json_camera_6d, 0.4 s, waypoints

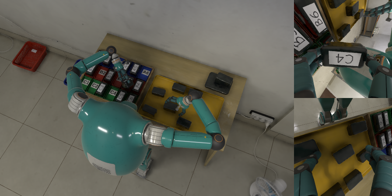R 182 64 1747, -43 30 85, -67 -74 -8, 112, tips 0 -65 146, 12 64 147, -12 64 147. L -143 -114 1813, 44 89 16, 32 1 -95, 97, tips 0 59 146, 12 -55 146, -12 -55 147. Base. Camera 1753, -6 -42 -90
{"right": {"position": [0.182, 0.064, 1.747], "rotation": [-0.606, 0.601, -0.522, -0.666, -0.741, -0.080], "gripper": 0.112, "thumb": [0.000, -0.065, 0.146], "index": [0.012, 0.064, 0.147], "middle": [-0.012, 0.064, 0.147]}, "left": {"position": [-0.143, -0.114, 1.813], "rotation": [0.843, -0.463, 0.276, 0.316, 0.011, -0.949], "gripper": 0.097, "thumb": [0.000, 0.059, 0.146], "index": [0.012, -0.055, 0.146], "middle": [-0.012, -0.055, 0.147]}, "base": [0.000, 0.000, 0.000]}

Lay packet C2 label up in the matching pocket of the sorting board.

{"right": {"position": [0.242, 0.141, 1.743], "rotation": [-0.525, 0.773, -0.356, -0.851, -0.476, 0.221], "gripper": 0.112, "thumb": [0.000, -0.065, 0.146], "index": [0.012, 0.065, 0.147], "middle": [-0.012, 0.065, 0.147]}, "left": {"position": [-0.191, -0.098, 1.830], "rotation": [0.975, -0.221, -0.038, 0.079, 0.495, -0.865], "gripper": 0.082, "thumb": [0.000, 0.046, 0.147], "index": [0.012, -0.043, 0.147], "middle": [-0.012, -0.042, 0.147]}, "base": [0.000, 0.000, 0.000]}
